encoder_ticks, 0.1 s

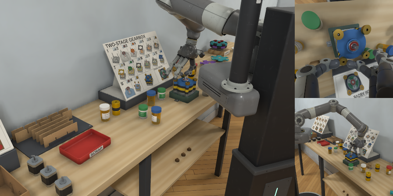R joints -37 72 -64 97 51 91 169, 605 -2 109, -8 23 -97, -33 91 24, 18, tips 0 -23 158, 30 94 177, 0 18 160, -30 97 176. Torso joints 895. Base. Camera -662 644 647, 85 -29 -44, -32 -95 1
1631,2863,1320,3156,2623,3084,3972,18,0,-23,158,30,94,177,0,18,160,-30,97,176,895,0,0,2048

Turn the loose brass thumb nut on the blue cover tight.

1635,2859,1326,3153,2612,3080,3948,16,0,-23,157,30,94,177,0,17,160,-30,98,176,895,0,0,2048
